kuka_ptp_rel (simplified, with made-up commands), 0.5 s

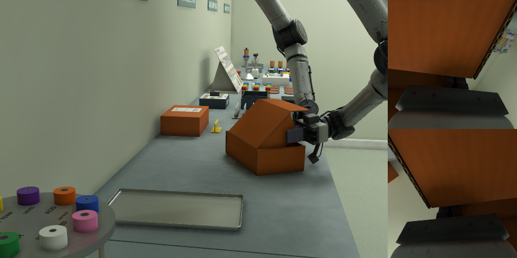R joints -45 10 -47 76 -135 -75 139, 11 -80 108, 99 -6 -12, 6 100 5, 2. L joints -34 24 -68 81 -116 -86 132, 15 128 109, 99 2 -11, -3 100 -5, 2. Torso joints 600. Base. Camera 683 1263 432, -31 -92 -23, -95 32 0

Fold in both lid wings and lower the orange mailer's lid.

R: PTP_REL {A1 -0.02, A2 0.04, A3 -0.03, A4 -0.02, A5 -0.02, A6 -0.10, A7 -0.11}
R: GRIP(23.2)
L: GRIP(0.2)
